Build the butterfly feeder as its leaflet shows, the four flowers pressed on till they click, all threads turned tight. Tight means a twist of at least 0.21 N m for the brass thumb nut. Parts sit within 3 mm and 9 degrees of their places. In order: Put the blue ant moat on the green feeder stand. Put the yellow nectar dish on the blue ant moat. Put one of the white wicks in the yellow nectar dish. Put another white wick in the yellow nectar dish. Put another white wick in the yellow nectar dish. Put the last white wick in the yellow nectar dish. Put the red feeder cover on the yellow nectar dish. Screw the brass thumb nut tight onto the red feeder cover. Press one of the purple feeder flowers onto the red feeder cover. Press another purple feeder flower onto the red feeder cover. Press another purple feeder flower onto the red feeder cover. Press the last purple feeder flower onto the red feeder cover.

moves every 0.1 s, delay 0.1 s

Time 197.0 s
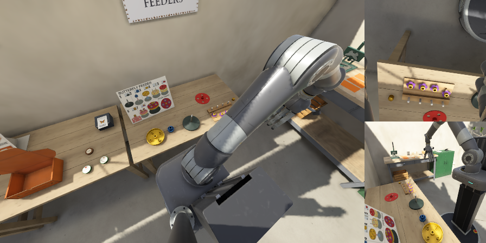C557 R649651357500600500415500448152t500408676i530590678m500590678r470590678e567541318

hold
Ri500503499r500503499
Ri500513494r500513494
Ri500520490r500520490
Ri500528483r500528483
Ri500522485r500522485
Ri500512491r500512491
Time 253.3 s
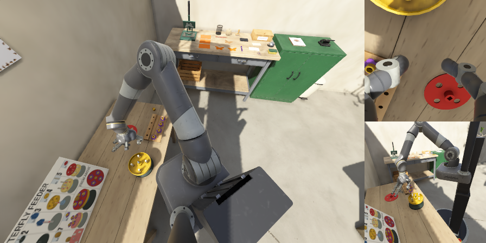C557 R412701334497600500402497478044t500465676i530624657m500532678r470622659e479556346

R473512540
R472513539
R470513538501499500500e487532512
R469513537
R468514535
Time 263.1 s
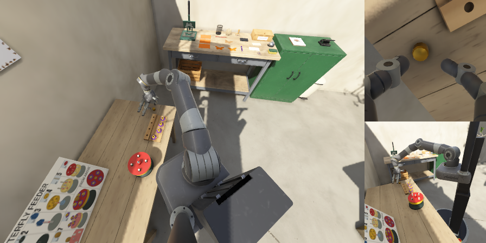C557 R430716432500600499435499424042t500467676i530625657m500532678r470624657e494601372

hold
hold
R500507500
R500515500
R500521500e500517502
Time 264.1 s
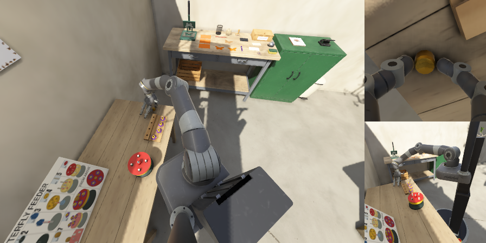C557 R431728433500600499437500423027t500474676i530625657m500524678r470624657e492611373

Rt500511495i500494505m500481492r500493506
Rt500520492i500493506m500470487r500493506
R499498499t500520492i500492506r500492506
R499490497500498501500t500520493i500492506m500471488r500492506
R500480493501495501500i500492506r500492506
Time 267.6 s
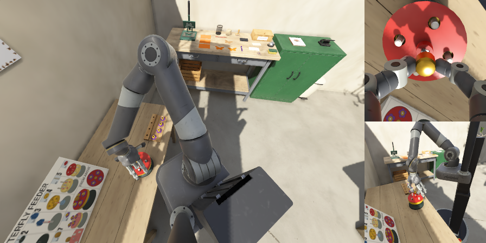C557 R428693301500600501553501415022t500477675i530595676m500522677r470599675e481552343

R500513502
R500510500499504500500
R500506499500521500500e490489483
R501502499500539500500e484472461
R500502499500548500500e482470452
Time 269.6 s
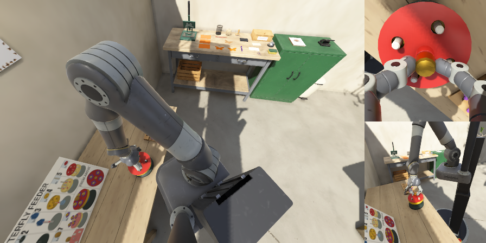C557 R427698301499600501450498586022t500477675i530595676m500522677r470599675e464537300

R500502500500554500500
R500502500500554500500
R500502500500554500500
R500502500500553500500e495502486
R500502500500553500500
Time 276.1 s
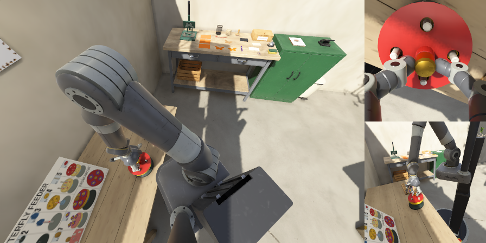C557 R428699301500600500483500599023t500476675i530594677m500522677r470608670e463537295

R500499500500552500500t500510497e497500486
R499500500500552500500
R500500500500552500500
R500499500500552500500
R499500500500553500500
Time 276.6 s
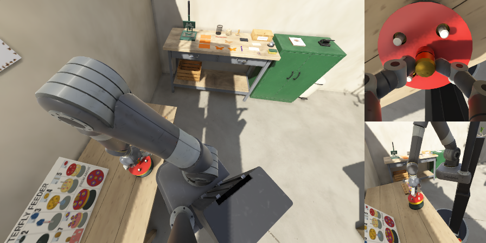C557 R428699301500600500576500565023t500476675i530594677m500522677r470608670e461538287

R499500500500553500500
R500500500500552500500t500506498m500491497e497503482
R500500500500552500500t500501500m500498500
R500499500500543500500t500498500m500501500
R500500500500523500500t500497500m500502500
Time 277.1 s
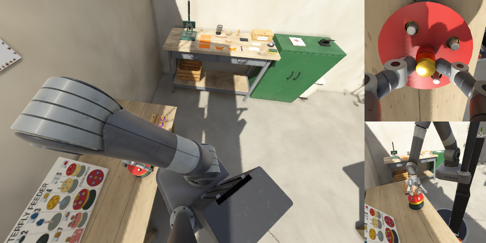C557 R427699301500600500595500468024t500476676i530594677m500523678r470608670e458539276

Rt500496500m500503500
Rt500496500m500503500
hold
Rt500498500i500511494m500502500r500506496
R500500500500491500500t500498500i500519490r500508494
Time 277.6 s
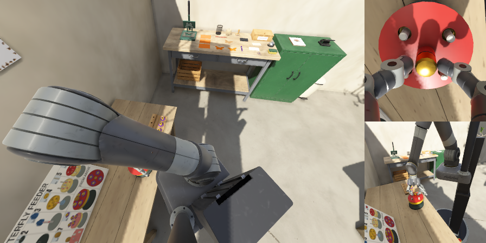C557 R427699301500600500586500449032t500471676i530594677m500527678r470608670e458540274

R500500500500470500500i500523486r500508494
R500500500501453500500i500516489m500501500r500508494
R500499500500448500500r500509492
R501499500500447500500i500505496e505496523
R500500501500447500500r500505496
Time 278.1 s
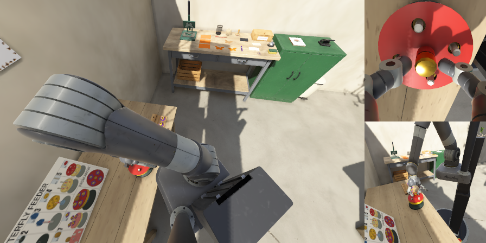C557 R427699301500600500600500509036t500469676i530616664m500528678r470620662e459538280

R500500500500448500500i500505496
R500500500500448500500i500505496
R501500500500448500500i500504496r500502498
R500500500499448500500
R500499500499448500500i500504497
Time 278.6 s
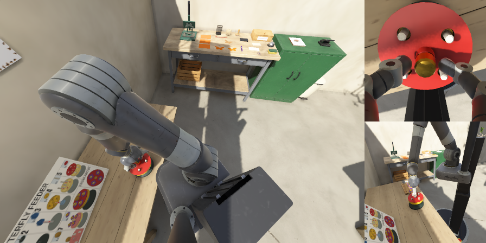C557 R428699301500600501543500590036t500469676i530622660m500529678r470624658e461538290

R500499500500448500500
R500500500500448500500
R501500500500448500500i500501499
R500500500500448500500
R500500500500448500500
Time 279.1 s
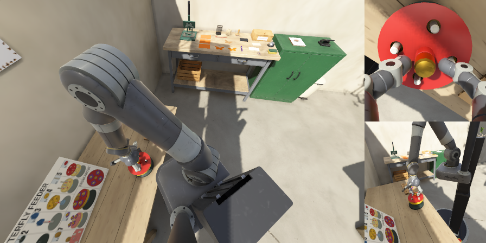C557 R427699301500600500444500583036t500469676i530625657m500529678r470624657e464538299

R500500500500448500500e505503521
R501500500500448499500
R501500501500448499500
R500500500500448500500
R500500500500448500500
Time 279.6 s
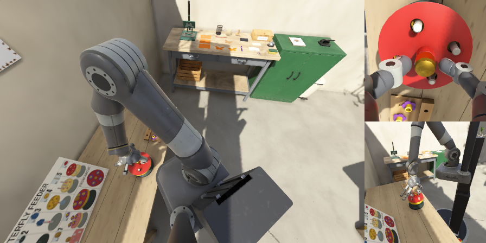C557 R428699301500600500400500494036t500469676i530625657m500529678r470624657e466539309

R500500500500447500500
R500500500500447500500
R500500500500448500500
R500500500500448500500
R500500500500448500500
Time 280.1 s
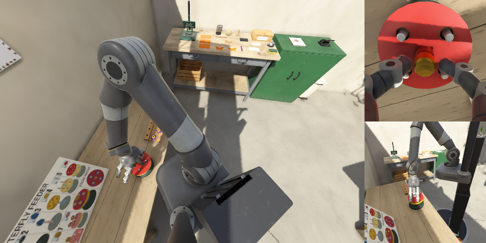C557 R427699301500600500454500411036t500469676i530625657m500529678r470624657e469542318

R500500500500448500500t500505500m500495500
R500500500500449500500
R500500500500457500500t500505500m500495500
R500500501500476500500t500501500m500498500
R500500500500500500500t500507498i500497503m500489497r500497502
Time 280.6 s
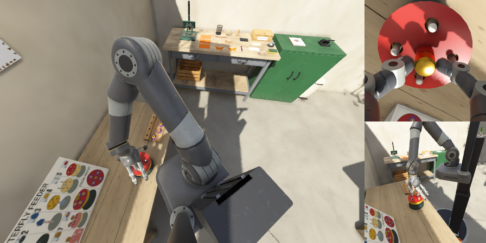C557 R427699301500600500547500412028t500473676i530625657m500524678r470624657e472545327

R500500500500526500500t500513495i500493506m500479492r500493506
R500500500500541500500t500517494i500493506m500474489r500493506
R500500500500535500500t500514495i500492506m500477491r500492506
R500500500500523500500i500492506m500478492r500492506
R500500500500518500500i500492506m500480492r500492506
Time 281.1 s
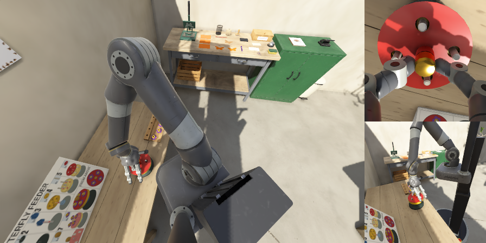C557 R427699301500600500509500400022t500476675i530617663m500521677r470617663e470544324

R500499500500517500500t500513496i500492505m500480493r500492505e500500499
R500500500500517500500t500512496i500492505m500481493r500492505
R500500500500519500500i500492505m500482493r500492505
R500500500500532500500t500511497i500492505m500483494r500492505
R500500500500546500500i500494503r500493504
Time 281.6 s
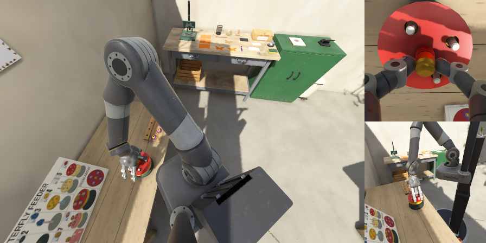C557 R427699301500600500473500404022t500476675i530605671m500522678r470605671e469543321

R500500500500552500500r500496502
R500500500500553500500t500510496m500484494
R500500500500553500500t500510497i500497501m500485495r500499500
R500500500500553500500t500509497i500496501r500499500
R500500500500553500500i500496502m500486495r500498501
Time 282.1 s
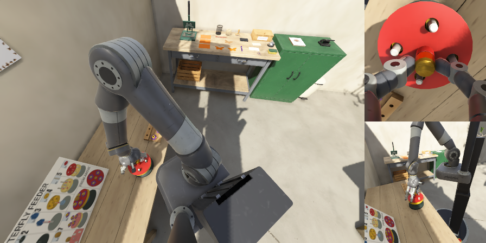C557 R427699301500600500405500469023t500476675i530598675m500522678r470598675e467540312

R500500500500552500500i500498501r500497501
R500500500500552500500
R500500500500552500500
R500500500500553500500
R500500500500552500500
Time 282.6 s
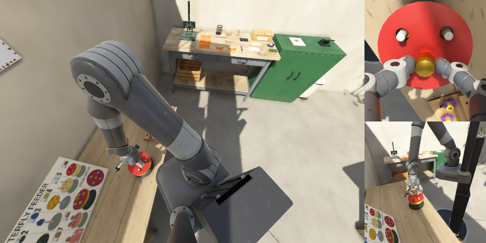C557 R428699301500600500425500566023t500476675i530595676m500522678r470595676e464538302

R500500500500552500500
R500500500500553500500
R499500500501553500500
R499500500501552500500
R500500500500552500500
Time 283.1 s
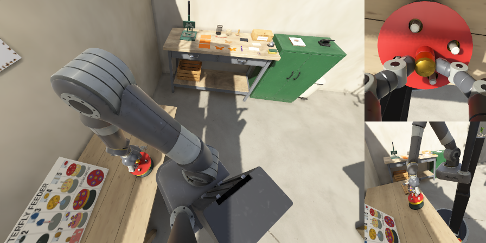C557 R428699301500600500518500598023t500476675i530595676m500522678r470595676e462538293

R500500500500552500500
R500500500500553500500
R499500500501553500500e497501484
R500500500501552500500
R500500500500552500500t500506498m500489497
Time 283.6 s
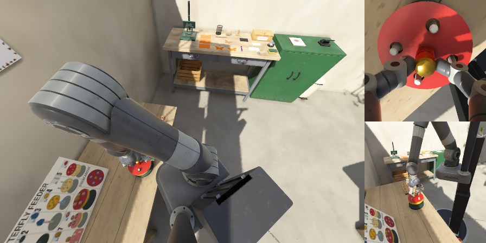C557 R428699301500600500594500534023t500476675i530595676m500522678r470595676e460538284

R500500500500552500500t500502499m500496499
R500500500500548500500t500499500m500501500
R500500500500530500500t500498500m500502500
Rt500497500m500503500
Rt500496500m500503500
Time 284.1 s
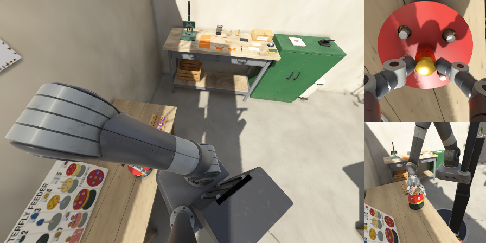C557 R427699301500600499586500450026t500474675i530595676m500524678r470595676e458540275

hold
Ri500511494m500503500r500511494
R500500500500496500500t500498500i500517491r500519489
R500500500500477500500i500519488r500520488
R500500500500457500500i500516489r500518488
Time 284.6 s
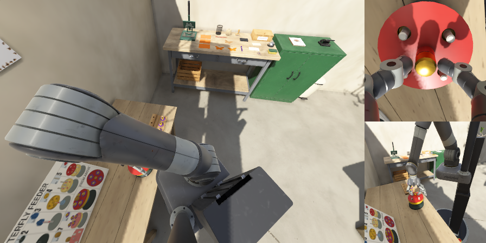C557 R427699301500600500587500451034t500471675i530604672m500528678r470604672e458540275

R500500501500448500500i500513490r500513491
R500500500500447500500
R500500500500447500500i500506495r500504496
R501500500500448500500
R500499500500448500500
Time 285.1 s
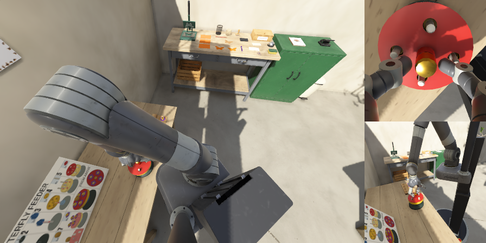C557 R427699301500600500590500543036t500470676i530622659m500528678r470623658e460538284

R500499500500448500500
R500500500499448500500e505499522
R501500500499448500500r500501500
R500500501500448500500
R500500500500448500500
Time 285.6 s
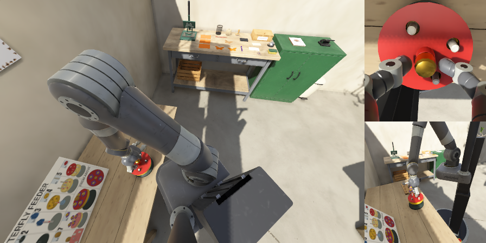C557 R428699301500600500509500600036t500470676i530624657m500528678r470625656e462538294

R500500499500448500500
R501500500500448500500
R501500501499448500500
R500500500499448500500
R500500500500448500500
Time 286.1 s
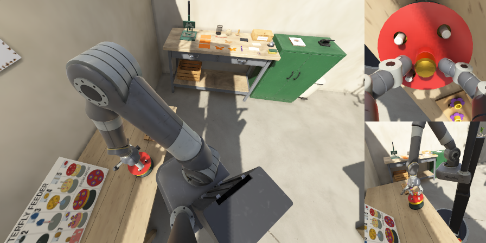C557 R428699301500600500419500558036t500470676i530624657m500528678r470625657e464538303

R500500500500448500500
R500500500500448500500e505505521
R500500501500448500500
R500500501500448500500
R500500500500447500500
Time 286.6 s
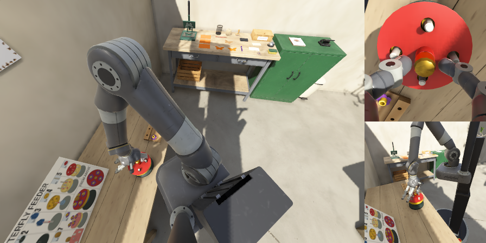C557 R427699301500600500408500460036t500470676i530624657m500528678r470625657e467540313

R500500499500448500500
R500500500500448500500
R500500500500449500500
R500500500500450500500t500503500m500496500
R501500500500450500500t500504500m500495500
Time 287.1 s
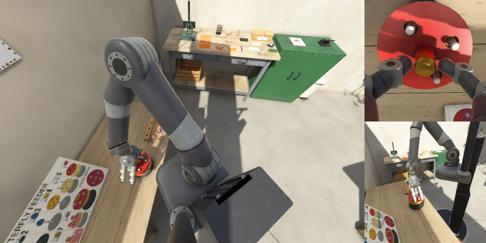C557 R427699301500600500477500403036t500470676i530624657m500528678r470625657e470543323

R500500501500452500500t500504500m500495500
R500500500500468500500t500504501m500496500
Rt500501500m500497499
R500500500501516500500t500507497i500497503m500486495r500498502
R500500500500539500500t500514494i500494505m500476490r500494505
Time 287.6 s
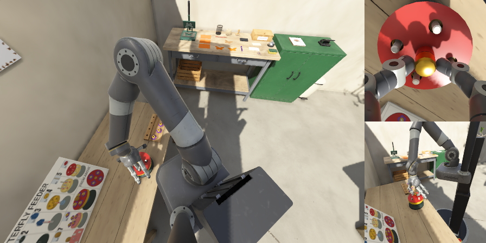C557 R427699301500600500552499415027t500474676i530624657m500524678r470625657e472546328

R500500500500549500500t500515494i500493506m500475490r500490508
R500499501500550500500t500515495i500492506
R500499500500551500500i500492506r500492506
R500499500500552500500t500514495i500492506m500478491r500492505
R500499500500553500500i500492505m500478492r500492505e496495485
